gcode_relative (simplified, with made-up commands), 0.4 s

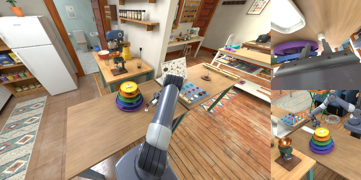R 423 -301 60, 12 69 -71, -99 16 0, 42. Base. Head -30 42. Camera 14 110 749, 64 -37 -67, -49 -87 0

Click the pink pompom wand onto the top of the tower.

G91 G1 X-12.4 Y15.7 Z-17.0 A1.4 B-0.3 C5.8 S42.5
